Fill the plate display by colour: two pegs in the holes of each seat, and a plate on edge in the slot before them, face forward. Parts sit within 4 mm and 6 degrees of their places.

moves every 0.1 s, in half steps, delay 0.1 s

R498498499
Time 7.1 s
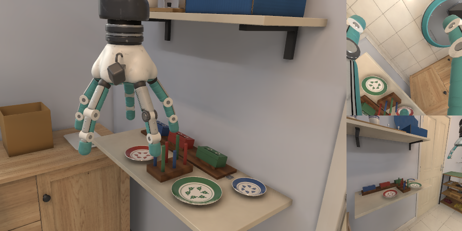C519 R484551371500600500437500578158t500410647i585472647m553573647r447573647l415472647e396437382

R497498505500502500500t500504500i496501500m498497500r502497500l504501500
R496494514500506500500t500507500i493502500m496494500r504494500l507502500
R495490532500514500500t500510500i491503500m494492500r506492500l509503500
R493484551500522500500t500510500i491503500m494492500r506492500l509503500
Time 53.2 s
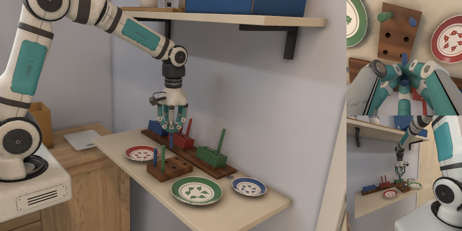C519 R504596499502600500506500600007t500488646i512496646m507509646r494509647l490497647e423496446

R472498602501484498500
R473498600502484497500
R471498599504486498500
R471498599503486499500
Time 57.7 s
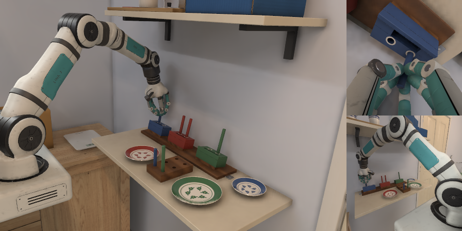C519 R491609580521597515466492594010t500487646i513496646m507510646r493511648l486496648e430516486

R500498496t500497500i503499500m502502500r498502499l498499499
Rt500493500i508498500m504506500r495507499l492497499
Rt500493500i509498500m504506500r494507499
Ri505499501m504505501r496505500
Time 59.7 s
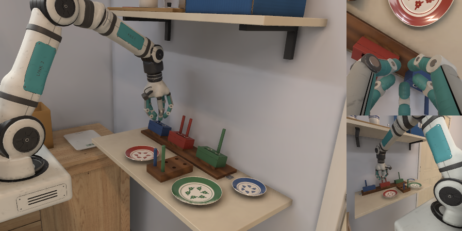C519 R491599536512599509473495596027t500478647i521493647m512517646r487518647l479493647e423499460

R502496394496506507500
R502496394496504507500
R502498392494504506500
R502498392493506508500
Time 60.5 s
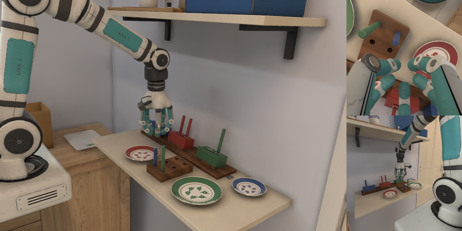C519 R491599493502600502481498598027t500478647i521493647m512517646r487518647l479493647e413493441

R500500461
R500498481499500502500
hold
hold
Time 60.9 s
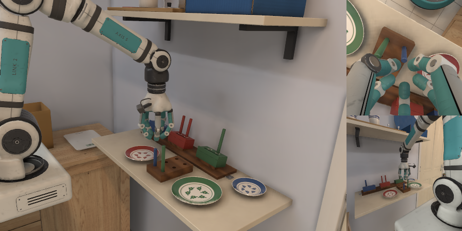C519 R491599485500600501482499598027t500478647i521493647m512517646r487518647l479493647e411493438

hold
R500508500498500499500
R500518500
R500536500
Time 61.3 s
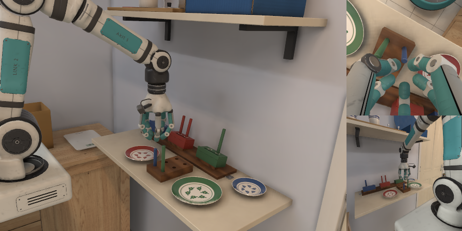C519 R491600486500600500482500598027t500478647i521493647m512517646r487518647l479493647e412493439

R501548498
R501554498
R499552497
R498540499
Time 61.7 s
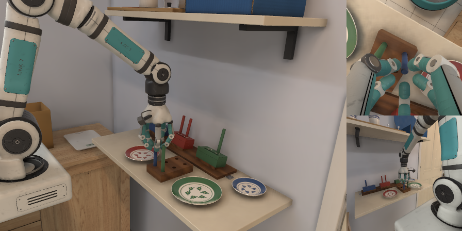C519 R491610486500600500482500598027t500478647i521493647m512517646r487518647l479493647e416494441

R498524499
R499512497
hold
R499498497
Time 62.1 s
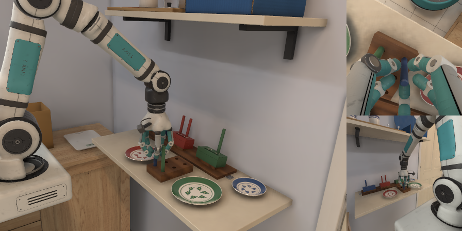C519 R491615486500600500482500598027t500478647i521493647m512517646r487518647l479493647e419495443

hold
Rt500502500i498501500m499499500r501498500l501501500
Rt500505500i495502500m497496500r503495500l505502500
Rt500505500i495502500
Rt500505500i494501500m497496500r504495500l505501500
Rt500505500i494501500m497496500r504495500l505501500
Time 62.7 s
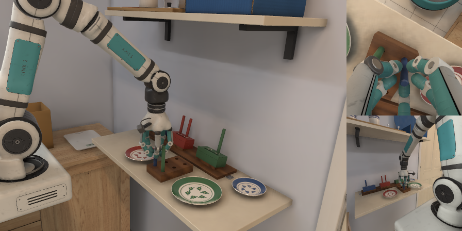C519 R491615486500600500482500598020t500482647i517495647m511515647r489514647l482494647e419495443

Rt500505500i494502500m497496500r504495500l505502500
Rt500506500i494502499m497496500r504494499l505502500
Rm497496500r501498499l505502500
Rt500500499i499500499m499499499l506502499
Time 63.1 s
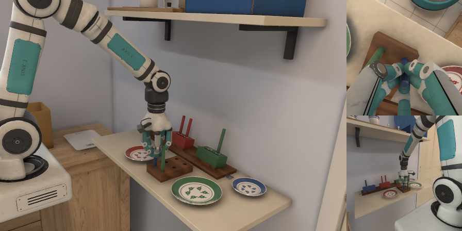C519 R491615486500600500482500598010t500487647i512496648m508511647r493510648l487496647e419495443

Rt500504498i495502498m498497498r504495497l504501498
Rt500508496i490503495m495493495r507490494l508502495
Rt500511495i486505492m492489493r509487492l511504493
R499496497t500511494i485505491m491488492r510486491l513504492
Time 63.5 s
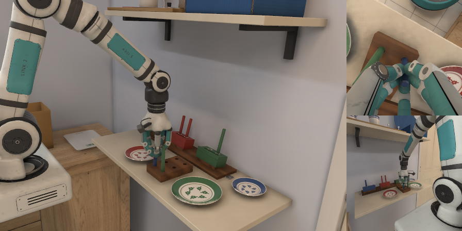C519 R491615486500600500482500598008t500489647i511497648m507510647r493510648l489497647e419495443

R499486497l512504492
R499472497m492489492r509487491
R500450500i486504491
R500434504
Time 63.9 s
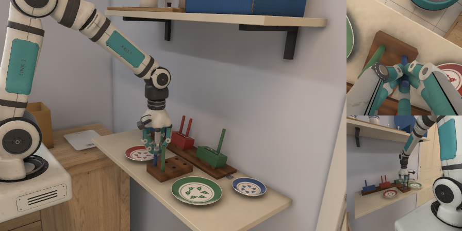C519 R491611486500600500482500598007t500489647i511497647m507510647r493509648l489497647e417494442

R498426522
R499434546500498500500
R498456573501496498500
R499482592501494498500
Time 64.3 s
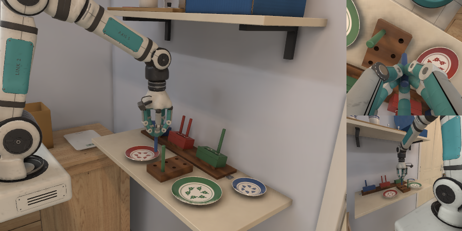C519 R491597493501600500481500598007t500489647i511497647m507510647r493509648l489497647e413493441

R500496602501494498500
R499500604501494498500
R497498603504494498500
R497498603504494498500
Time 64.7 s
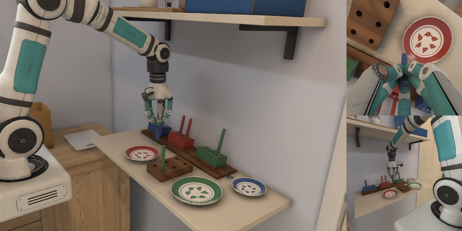C519 R491596515502600500477501597007t500489647i511497647m507510647r493509648l489497647e419496449

R500498602504494498500
R500498602504494498500
R498498601504494498500
R497498603504494498500
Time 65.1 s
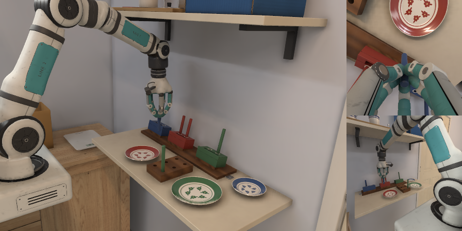C519 R491596538504600502472499596007t500489647i511497647m507510647r493509648l489497647e425500461

R497498603
R499500599503496499500
R507506590503494499500
R513514575504496498500
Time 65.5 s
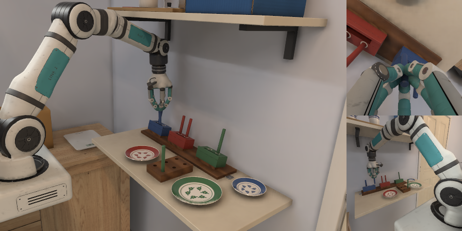C519 R491596560505600503469499595007t500489647i511497647m507510647r493509648l489497647e431509475

R518516548
R516514524
R510506506
R503502499500498500500
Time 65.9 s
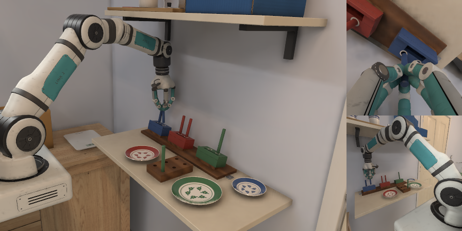C519 R494600570506600504468498595007t500489647i511497647m507510647r493509648l489497647e435517484

hold
hold
R500504496
R502510497
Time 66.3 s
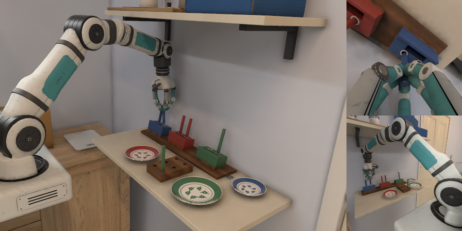C519 R494600570506600504467498594007t500489647i511497647m507510647r493509648l489497647e435517484

R501512498
R501512498
R499510497
R499508495
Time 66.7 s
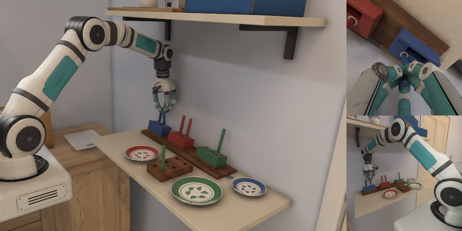C519 R495603570506600504467498594007t500489647i511497647m507510647r493509648l489497647e436518485

R499504495501500498500
R499500497502500497500
R503500499506500494500
R504502500508500491500
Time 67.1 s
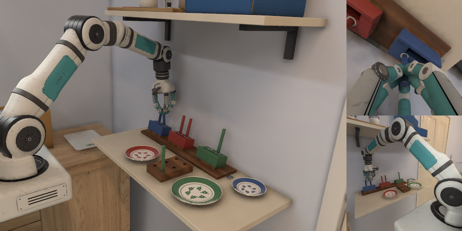C519 R495604570507600505467498594007t500489647i511497647m507510647r493509648l489497647e435518484

R506506501509500489500
R506510501510500487500
R507516500510500487500
R504520498509500489500i488504493r510486490
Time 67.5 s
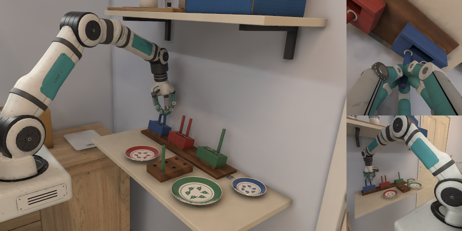C519 R496606571515598511467495594007t500489647i510497646m506509646r493510648l488497647e434515482

R503518499508500491500
R503514499507500492500i489504494m494490493
Rt500509495i491504495m495491494r510487490l512504493
Rm494491494r510485489l514504492
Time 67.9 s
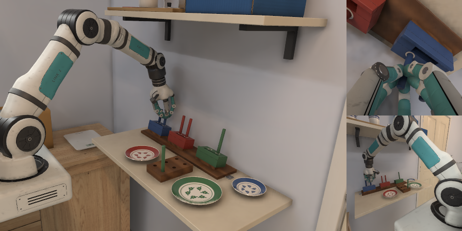C519 R497609571521597515466492594007t500489647i509497646m506509646r492511649l487496647e432513481

Rt500510495i490504495m494490494r511484489l515504491
Rl515505491
Rt500507496i493503496m495492495r508488492l512504493
Rt500502499i497501499m498497499r503496498l504501498
Rt500499500i500499500m500500499r500500499l499500500
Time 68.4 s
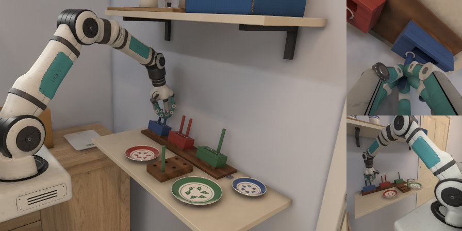C519 R497609571521597516466492594007t500490647i510497646m506510646r492511649l487497647e432513481

Ri501500500m501500500r500500499
Rt500499499i501500500m501501499r500500499l500500499
Ri501500500l500500499
Rt500497500i503499500m502502500r499502500l498499500
